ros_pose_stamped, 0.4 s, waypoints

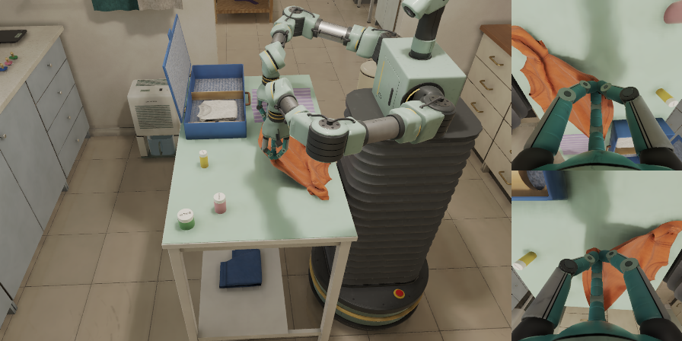R 489 -115 986, 6 0 -100, -86 50 -5, 0, tips 0 -4 148, 8 7 149, -6 4 148. L 483 100 986, 5 0 -100, 87 49 5, 0, tips 0 7 147, 5 -3 147, -9 -7 148. Base. Camera 589 1163 1855, -3 -75 -66, -100 5 -1
right_pose: {position: {x: 0.4891, y: -0.1146, z: 0.9863}, orientation: {x: -0.498, y: 0.867, z: -0.014, w: 0.025}}
right_gripper: {position: 0.0000}
right_thumb: {thumb_x: 0.0000, thumb_y: -0.0045, thumb_z: 0.1484}
right_index: {index_x: 0.0083, index_y: 0.0069, index_z: 0.1489}
right_middle: {middle_x: -0.0061, middle_y: 0.0038, middle_z: 0.1483}
left_pose: {position: {x: 0.4825, y: 0.1003, z: 0.9859}, orientation: {x: 0.503, y: 0.864, z: 0.013, w: 0.023}}
left_gripper: {position: 0.0000}
left_thumb: {thumb_x: 0.0000, thumb_y: 0.0067, thumb_z: 0.1472}
left_index: {index_x: 0.0045, index_y: -0.0030, index_z: 0.1471}
left_middle: {middle_x: -0.0090, middle_y: -0.0067, middle_z: 0.1483}
base: {forward: 0.0000, left: 0.0000, turn_left: 0.000}

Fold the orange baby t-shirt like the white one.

right_pose: {position: {x: 0.4587, y: -0.1103, z: 1.0348}, orientation: {x: -0.498, y: 0.866, z: -0.025, w: 0.044}}
right_gripper: {position: 0.0133}
right_thumb: {thumb_x: 0.0000, thumb_y: 0.0133, thumb_z: 0.1378}
right_index: {index_x: -0.0134, index_y: -0.0071, index_z: 0.1341}
right_middle: {middle_x: 0.0136, middle_y: -0.0082, middle_z: 0.1337}
left_pose: {position: {x: 0.4545, y: 0.1069, z: 1.0346}, orientation: {x: 0.502, y: 0.864, z: 0.027, w: 0.040}}
left_gripper: {position: 0.0080}
left_thumb: {thumb_x: 0.0000, thumb_y: -0.0081, thumb_z: 0.1386}
left_index: {index_x: -0.0133, index_y: 0.0078, index_z: 0.1344}
left_middle: {middle_x: 0.0117, middle_y: 0.0064, middle_z: 0.1345}
